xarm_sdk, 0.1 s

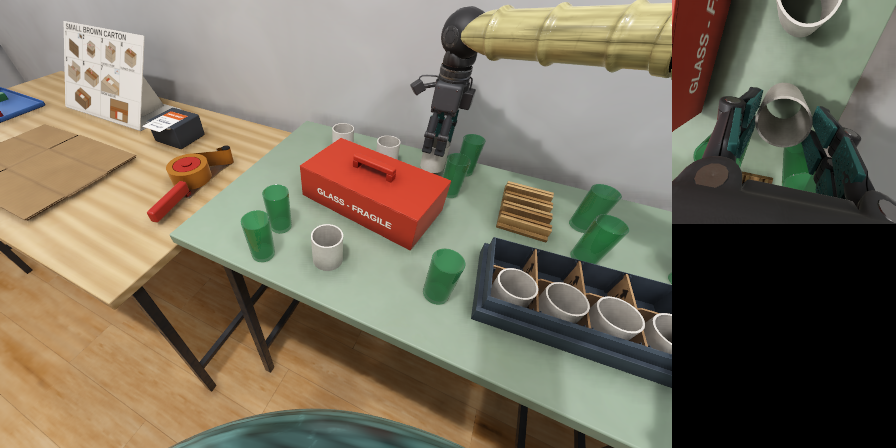R 862 -36 95, 0 0 -100, 98 -22 0, 58. Base. Camera 130 21 497, 68 19 -70, 26 -96 0
arm.set_servo_cartesian([862.2, -35.6, 94.8, -179.9, 0.0, 77.3])
arm.set_gripper_position(436)
base.move(0.0, 0.0, 0.0)

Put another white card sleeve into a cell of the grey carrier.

arm.set_servo_cartesian([859.6, -36.5, 143.8, -180.0, 0.1, 77.4])
arm.set_gripper_position(434)
